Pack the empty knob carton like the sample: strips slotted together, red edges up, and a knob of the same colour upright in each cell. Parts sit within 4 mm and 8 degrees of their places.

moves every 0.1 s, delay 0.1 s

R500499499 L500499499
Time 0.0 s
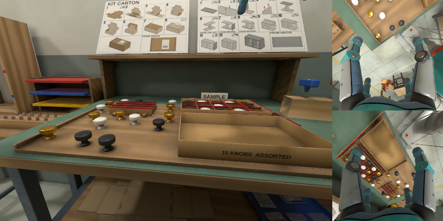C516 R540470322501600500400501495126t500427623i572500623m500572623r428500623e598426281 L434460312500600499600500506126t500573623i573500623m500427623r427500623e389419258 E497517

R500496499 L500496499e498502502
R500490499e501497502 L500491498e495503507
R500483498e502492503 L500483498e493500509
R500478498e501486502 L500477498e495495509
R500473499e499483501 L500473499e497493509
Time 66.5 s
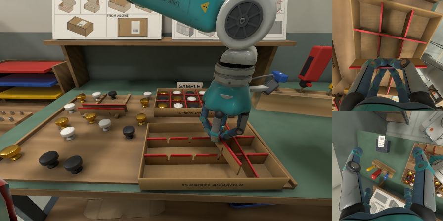C532 R572456302543590498429535561126t500427623i572500623m500572623r428500623e572416235 L527550306500600500582500443004t500509622i509500623m500492622r492500623e465472335 E537532

L499506499500510500500i491502495r509502495e503500499
L499506499500511500500i491502495r509502495
L500505500501509500500i491502496r509502495
L500506500500506500500i491502496r509502495
L500506499i491502495r509502495
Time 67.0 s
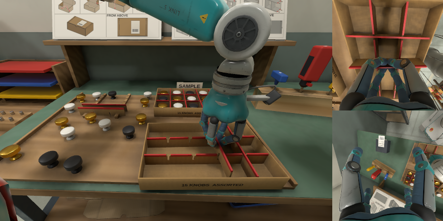C532 R569456305543590499428535560126t500427623i572500623m500572623r428500623e569415238 L524553308500600500573500431004t500509622i509500623m500492622r492500623e462473335 E537532

L499506499i491502495r509502495
L499506499i491502495r509502495
L500505500i491502495r509502495
L500503500i491502495m500507497r509502495
Li491502495r509502495
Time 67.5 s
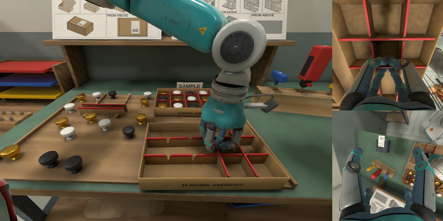C532 R569456305543590499428535560126t500427623i572500623m500572623r428500623e569415238 L524557308500600500571500430004t500509623i509500623m500492622r492500623e463475335 E537532

Li491502495r509502495
Li491502495r509502495
Li491502495r509502495
Lt500495497i493502496m500505497r507502496
Lt500498499i498501499m500502499r502501499
Lt500501500i501500500m500499500r499500500
Lt500502500i502500500m500498500r498500500
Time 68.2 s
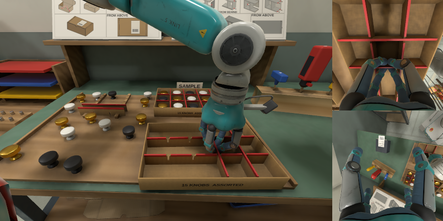C532 R569456305543590499428535560126t500427623i572500623m500572623r428500623e569415238 L524557308500600500571500430005t500509623i509500623m500491623r492500623e463476335 E537532

Lt500503500i503500500m500497500r497500500
Lt500503500m500497500
Li502500500m500497500r497500500
L499499499t500501500i502500500r497500500
Lm500498500
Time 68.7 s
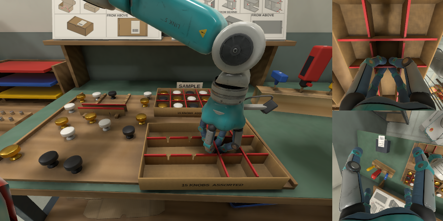C532 R569456305543590499428535560126t500427623i572500623m500572623r428500623e569415238 L524557308500600500571500430012t500513623i513500623m500488623r488500623e463476335 E537532

hold
Lt500501500
hold
hold
hold
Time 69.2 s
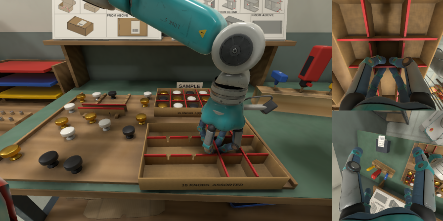C532 R569456305543590499428535560126t500427623i572500623m500572623r428500623e569415238 L524557308500600500571500430014t500514623i514500623m500486623r486500623e463476335 E537532

hold
L500490499501499500500
L499482499501498500500
L497480501500497500500
L495482502500495500500
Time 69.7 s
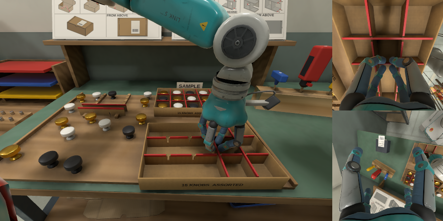C532 R569456305543590499428535560126t500427623i572500623m500572623r428500623e569415237 L523554308500600501572500431015t500514623i514500623m500486623r486500623e463473335 E537532

L488487505500493500500
L481491509500491500500
L475494513500488500500
L470496515500485500500m500499500r499500500
L467497516500483500500
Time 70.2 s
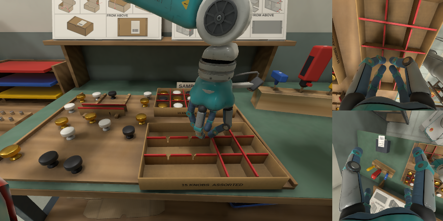C532 R569456305543590499428535560126t500427623i572500623m500572623r428500623e569415238 L516548312500600501582500443015t500514623i514500623m500486623r486500623e454469338 E537532

L466497516500482500500
L466498517500482500500
L466498517500483500500
L466497517500483500500e464490499
L467497517500483500500t500501500i501500500
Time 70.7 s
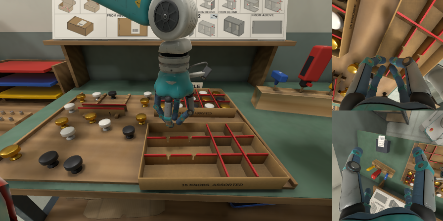C532 R569456305543590499428535560126t500427623i572500623m500572623r428500623e569415238 L497547321500600501596500472016t500514623i514500623m500485623r485500623e433467340 E537532

L467497516500483500500
L466498516499483500500
L466498517500482500500
L466497517500482500500
L466497517500483500500
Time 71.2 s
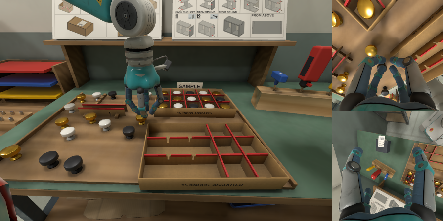C532 R572456302543590498429535561126t500427623i572500623m500572623r428500623e572416235 L483547329501600500600499504017t500515623i515500623m500485623r485500623e418463337 E537532

L466497517500483501500m500499500r499500500
L467498517500483501500
L467498517500483500500
L466497517500482500500
L466497517500482500500
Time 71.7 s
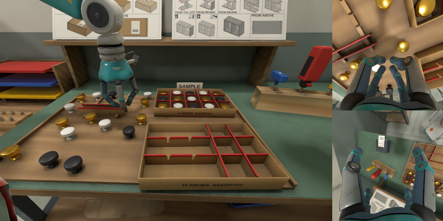C532 R572456302543590498429535561126t500427623i572500623m500572623r428500623e572416235 L464546339500600500593500536017t500515623i515500623m500485623r485500623e402458330 E537532

L466498517500483500500
L467498516500484500500
L470499515500487500500
L476501512500490500500
L484504507500494500500
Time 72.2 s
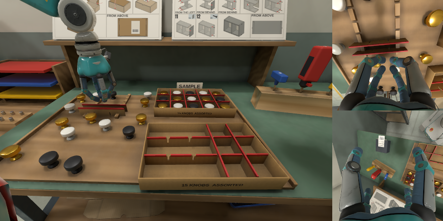C532 R572456302543590498429535561126t500427623i572500623m500572623r428500623e572416235 L447546348500600500578500563017t500515623i515500623m500484623r484500623e391454322 E537532

L493506503500497500500
L498505501
hold
L500500499
hold
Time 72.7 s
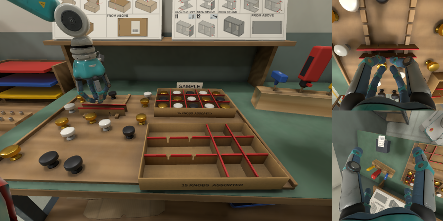C532 R572456302543590498429535561126t500427623i572500623m500572623r428500623e572416235 L443549350500600500574500568017t500515623i515500623m500484623r484500623e390455321 E537532

hold
hold
L500504507e506501505
L500511513500499500500
R500499500 L500514513
L500516509
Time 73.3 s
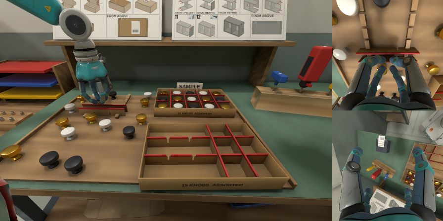C532 R572456302543590498429535561126t500427623i572500623m500572623r428500623e572416235 L443551353500600500573500568017t500515623i515500623m500484623r484500623e392456323 E537532

L500515505
L500513501
L499507499
hold
hold
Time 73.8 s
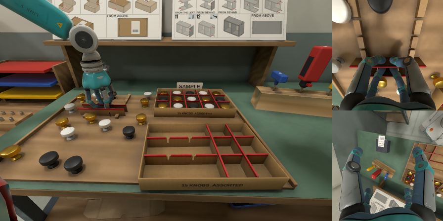C532 R572456302543590498429535561126t500427623i572500623m500572623r428500623e572416235 L443559356500600500573500568017t500515623i515500623m500485623r485500623e395460326 E537532

Lt500497500i496500500m500503501r504500500
Lt500496500i495500500m500504501r505500500
Lt500496500i495500500r505500500
Lt500496500m500505500r505500500
Lt500501500i500500499m500506499r505500500
Lm500506500r505500500
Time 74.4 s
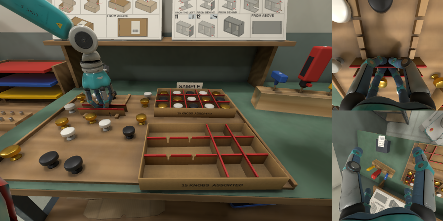C532 R572456302543590498429535561126t500427623i572500623m500572623r428500623e572416235 L443559356500600500573500568010t500512623i512500624m500489624r489500623e395460326 E537532

Lm500506500r506500500
Lt500498499i497500498m500502498r503500498
L500499500t500494498i491500497m500507495r508500495
Lt500491496i487500494m500512492r512500492
Lt500494497i490500495m500510494r510500494
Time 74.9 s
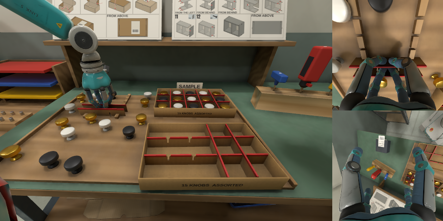C532 R572456302543590498429535561126t500427623i572500623m500572623r428500623e572416235 L443559356500600500573500568006t500512623i512500623m500492623r493500624e395460326 E537532

Li491500496
hold
Li492500496
hold
L500497499
L500490499
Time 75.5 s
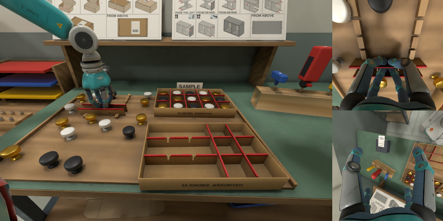C532 R572456302543590498429535561126t500427623i572500623m500572623r428500623e572416235 L443559356500600500573500568004t500511622i510500623m500493623r493500623e395460326 E537532

L499482499
L499477499500501500500
L501476499500503500500
L505480496500504501500
L509485493500506501500
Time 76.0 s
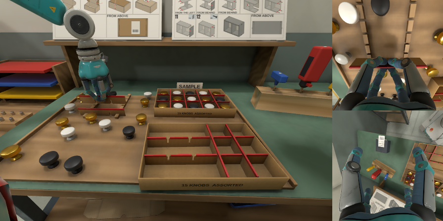C532 R572456302543590498429535561126t500427623i572500623m500572623r428500623e572416235 L443549355500600500575500566004t500511622i510500623m500493623r493500623e393456324 E537532

L516490487500509501500
L522493483500512501500
L526496481500515501500
L528498479499516501500
L528498479499516501500e518503512
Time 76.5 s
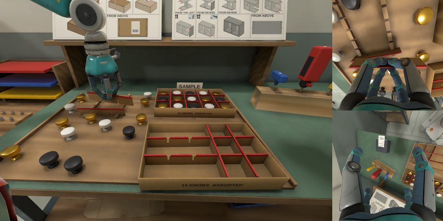C532 R572456302543590498429535561126t500427623i572500623m500572623r428500623e572416235 L454546347498600500588502548004t500511622i510500623m500493623r493500623e395456326 E537532

L528497479499516501500
L528497479499517501500
L528498479499517501500t500496498i492499496m499510494r510499494
L527498479499516501500
L527497478499516501500
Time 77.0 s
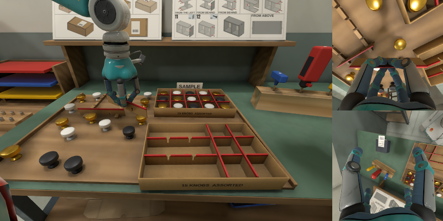C532 R572456302543590498429535561126t500427623i572500623m500572623r428500623e572416235 L470545336495600499598505519004t500511622i510500623m500493623r493500623e406459332 E537532

L528497479499516501500i492499496m499510494r510499494
L528497479499516501500i492499496m499510494r510499494e531505510
L528498479499516501500i492499496m499510494r510499494e533503509
L527498479499516501500i492499496m499510494r510499494
L527498478498516501500i492499496m499510494r510499494
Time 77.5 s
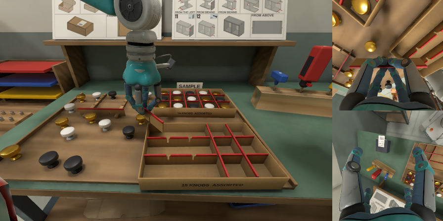C532 R569456305543590499428535560126t500427623i572500623m500572623r428500623e569416238 L481544326493600499599507489004t500511622i510500623m500493623r493500623e418461338 E537532

L528497478498516501500i492499496m499510494r510499494
L528497479499516501500i492499496m498510494r510499494
L528497479499516501500i492499496m498510494r510499494
L527498478498516501500i492499496m498510494r510499494
L527499479498515501500i492499496m498510494r510499494
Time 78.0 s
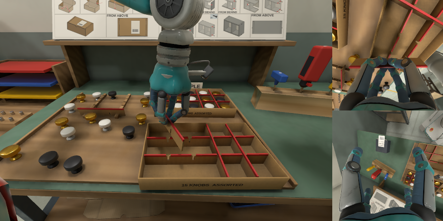C532 R569456305543590499428535560126t500427623i572500623m500572623r428500623e569416238 L497543315490599498591509459004t500511622i510500623m500493623r493500623e437464340 E537532

L523501482499511500500i492499496m498510494r510499495
L517503486499507500500i492499496m498510494r510499495
L508506492499504500500i492499496m498510494r510499494
L502508497i492499496m498511494r510499494
L499506499i492499496m498511494r510499494
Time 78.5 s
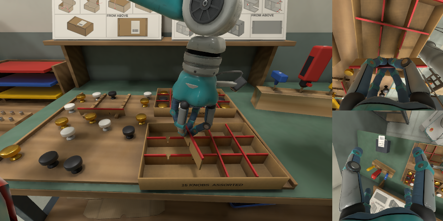C532 R569456305543590499428535560126t500427623i572500623m500572623r428500623e569416238 L506546308489599498583508445004t500511622i510500623m500493623r493500623e451468339 E537532

L499503500i492499496m498511493r510499494
Li493499496m498511493r510499494
L499499499i493499496m498511493r510499494
L499498499500501500500i493499496m498510494r510499494
Li493499497m498511494r510499495
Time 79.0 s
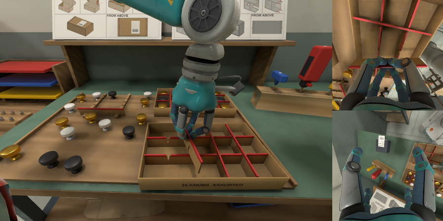C532 R569456305543590499428535560126t500427623i572500623m500572623r428500623e569416238 L506547308489599498583508445004t500511622i510500622m500493622r493500623e451469339 E537532

Li493499497m498511494r510499495
L501499499501500499500i493499497m498511494r510499495
L506500499502500494500i492499496m498511493r510499494
L511501499502501489500i492499496m498511493r510499494
L508502499501501491500i492499496m498511493r510499494
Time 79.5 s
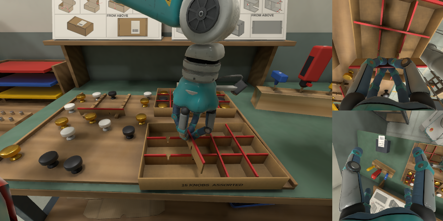C532 R569456305543590499428535560126t500427623i572500623m500572623r428500623e569416238 L508548308495600499583504445004t500511622i511500623m500493622r493500623e451469339 E537532

L502503499i493499496m498511493r510499494
L500504499500501499500i493499497m498511494r510499495e503500499
L500505500500503500500i493499497m498511494r510499495e504499499
L500505500500507500500i493499497m498511494r510499495e503502499
L499506499500510500500i493499497m498511494r510499494e502505499
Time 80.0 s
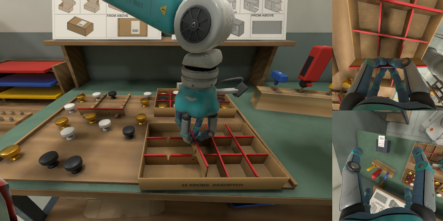C532 R572456302543590498429535561126t500427623i572500623m500572623r428500623e572416235 L513551306500600500580500440004t500511622i511500623m500493623r493500623e454471338 E537532

L499506499501511500500i493499497m498511494r510499494
L500506499501509500500i493499497m498511494r510499494
L500506499500506500500i492499496m498511493r510499494
L499506500i492499496m498511493r510499494
L499506500i493499496m498511493r510499494
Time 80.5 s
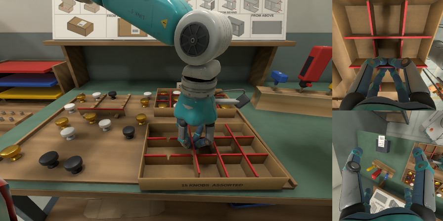C532 R572456302543590498429535561126t500427623i572500623m500572623r428500623e572416235 L513555306500600500570500428004t500511622i511500623m500493623r493500623e455473338 E537532

L500506499i493499496m498511493r510499494
L500504499i493499496m498511493r510499494
L499503499t499496499i493499497m498511494r510499495
Li493499497m498511494r510499495
Li493499497m498511494r510499494
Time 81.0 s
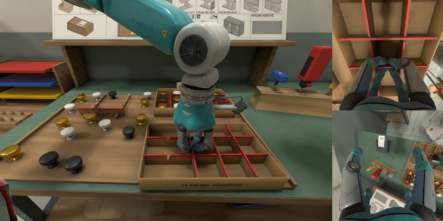C532 R572456302543590498429535561126t500427623i572500623m500572623r428500623e572416235 L513558306500600500570500428004t500511623i511500623m500493622r493500623e455475337 E537532

Li493499497m498511494r510499494
Lt499496498i493499497m498511494r511499494
Lt500497498i495499497m498509495r508499495
Lt500499499i498500499m499503498r503500498
Lt500501500i501500500m500499500r499500500
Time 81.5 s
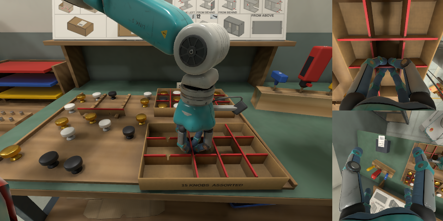C532 R572456302543590498429535561126t500427623i572500623m500572623r428500623e572416235 L513558306500600500570500428005t500511623i511500623m500493623r493500623e455475337 E537532

Lt500502500i502500500m500498500r498500500
Lt500503500i503500500m500497500r497500500
Lt500503500i503500500
Lm500498500r498500500
Lt500500501i501500500m500497500r496500500
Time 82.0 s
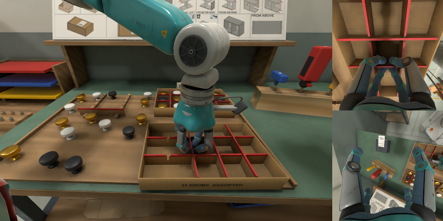C532 R572456302543590498429535561126t500427623i572500623m500572623r428500623e572416235 L513558306500600500570500428011t500514623i514500623m500490623r490500623e455475337 E537532

Lt500499500m500497500
Lm500497500
hold
hold
L500490499500499500500
L500482500500498500500t500501500
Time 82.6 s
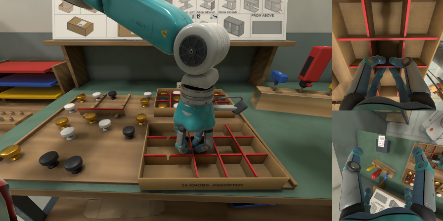C532 R572456302543590498429535561126t500427623i572500623m500572623r428500623e572416235 L513558306500600500570500428014t500514623i515500623m500486623r486500623e455475337 E537532

L497480501500496500500
L493482502500494500500
L487486506500491500500
L481490509500488500500
L475494512500485500500
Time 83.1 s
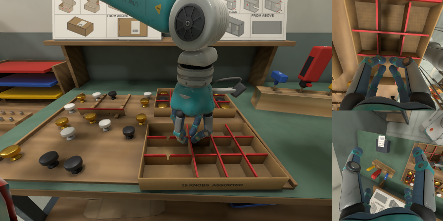C532 R572456302543590498429535561126t500427623i572500623m500572623r428500623e572416235 L510550308500600500576500436015t500514623i515500623m500486623r486500623e451470339 E537532

L471497514500483500500m500499500r499500500
L470498514500482500500
L470497514500481500500
L470497515500481500500e468491497
L470498514500482500500
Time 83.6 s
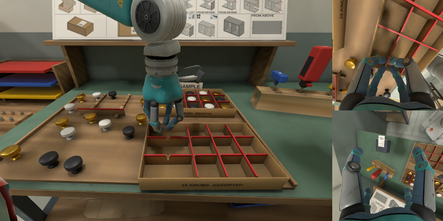C532 R572456302543590498429535561126t500427623i572500623m500572623r428500623e572416235 L495548315500600500593500463016t500515623i515500623m500485623r485500623e433467339 E537532

L470498514500482500500
L470498514500482500500
L471497515500482500500
L471497515500482500500
L470497514500482500500
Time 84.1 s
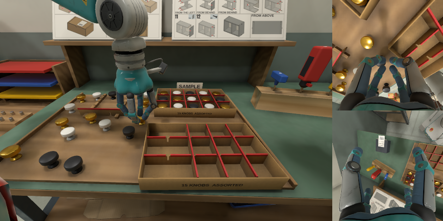C532 R572456302543590498429535561126t500427623i572500623m500572623r428500623e572416235 L479547323500600500600500497016t500515623i515500623m500485623r485500623e415463336 E537532

L470498514500482500500t500501500i501500500r499500500
L470498515500482500500
L471497515500482500500
L470497515500482500500
L470497514500482500500
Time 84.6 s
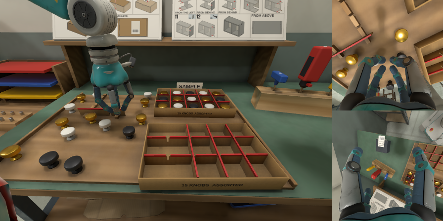C532 R572456302543590498429535561126t500427623i572500623m500572623r428500623e572416235 L463546332500600500595499531017t500515623i515500623m500485623r485500623e400458329 E537532

L470498514500481500500
L471498514500482500500
L471499514500484501500
L474501513500487500500
L482504509500492500500
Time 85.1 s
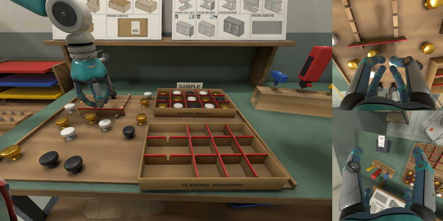C532 R572456302543590498429535561126t500427623i572500623m500572623r428500623e572416235 L449546339500600501581499559017t500515623i515500623m500485623r484500623e389453321 E537532

L491506504500496500500
L497504501
L499502500
L500500499
hold
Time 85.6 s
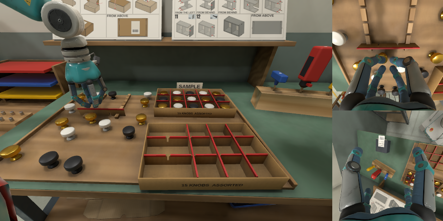C532 R572456302543590498429535561126t500427623i572500623m500572623r428500623e572416235 L442549342500600500574500567017t500515623i515500623m500485623r484500623e388453319 E537532

hold
hold
L502505508498500500500
L503512515496499500500e512507512
L503515515496499500500
L502514511
